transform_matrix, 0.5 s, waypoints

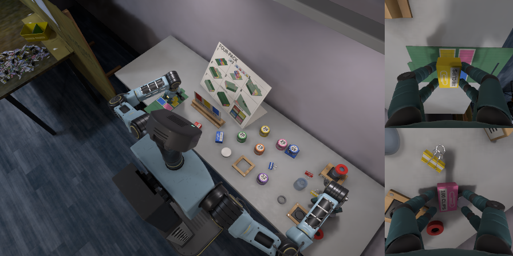R 461 -505 40, 6 -18 -98, 66 -73 17, 49, tips 19 -33 131, 19 33 131, -19 33 131, -19 -32 131. L 363 466 63, -1 26 -97, -100 -2 0, 35, tips 19 26 131, 19 -26 131, -19 -26 131, -19 26 131. Base. Camera -64 -312 1233, 28 40 -87, 73 -68 -8
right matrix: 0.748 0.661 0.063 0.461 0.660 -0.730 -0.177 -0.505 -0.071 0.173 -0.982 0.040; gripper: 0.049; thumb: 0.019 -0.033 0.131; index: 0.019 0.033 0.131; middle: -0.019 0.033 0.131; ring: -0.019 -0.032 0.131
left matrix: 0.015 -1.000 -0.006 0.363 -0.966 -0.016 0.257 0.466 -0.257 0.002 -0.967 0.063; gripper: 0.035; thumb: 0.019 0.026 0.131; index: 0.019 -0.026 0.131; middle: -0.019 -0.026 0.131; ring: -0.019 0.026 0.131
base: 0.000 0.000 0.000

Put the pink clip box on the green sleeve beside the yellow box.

right matrix: 0.748 0.660 0.067 0.461 0.660 -0.731 -0.172 -0.505 -0.064 0.173 -0.983 0.023; thumb: 0.019 -0.032 0.131; middle: -0.019 0.032 0.131; ring: -0.019 -0.033 0.131
left matrix: 0.015 -1.000 -0.006 0.363 -0.966 -0.016 0.257 0.466 -0.257 0.002 -0.966 0.063; gripper: 0.020; thumb: 0.019 0.018 0.129; index: 0.019 -0.013 0.127; middle: -0.019 -0.012 0.128; ring: -0.019 0.012 0.128
